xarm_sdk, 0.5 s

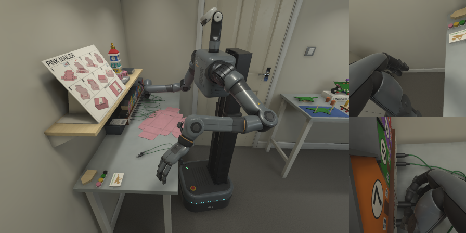R 529 -574 26, 55 -5 -83, -53 -80 -30, 2, tips 16 33 107, 25 61 109, 6 43 74, -13 41 65. L 385 524 175, 0 0 -100, -88 -47 0, 96, tips 17 13 122, 29 -106 123, 6 -107 125, -18 -107 121. Base. Camera 449 1034 743, -13 -85 -51, -99 15 0
right.set_servo_cartesian([528.8, -573.6, 25.9, -160.1, -28.0, -43.1])
right.set_gripper_position(21)
right.move_thumb(16.4, 33.1, 107.3)
right.move_index(25.2, 60.8, 108.9)
right.move_middle(5.6, 43.0, 73.8)
right.move_ring(-13.2, 40.9, 64.6)
left.set_servo_cartesian([385.1, 524.5, 174.8, 179.9, 0.2, -62.2])
left.set_gripper_position(850)
left.move_thumb(16.9, 12.6, 122.0)
left.move_index(29.1, -106.0, 123.5)
left.move_middle(5.6, -106.9, 124.6)
left.move_ring(-18.0, -107.0, 121.0)
base.move(0.0, 0.0, 0.0)

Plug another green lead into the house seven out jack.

right.set_servo_cartesian([526.9, -573.9, 28.3, -160.2, -27.9, -43.0])
right.set_gripper_position(55)
right.move_thumb(17.1, 30.8, 107.5)
right.move_index(25.4, 61.6, 108.6)
right.move_middle(5.6, 44.4, 77.2)
right.move_ring(-13.3, 40.3, 66.2)
left.set_servo_cartesian([387.0, 523.6, 174.8, 179.9, 0.2, -62.2])
base.move(-0.1, 0.0, -0.1)
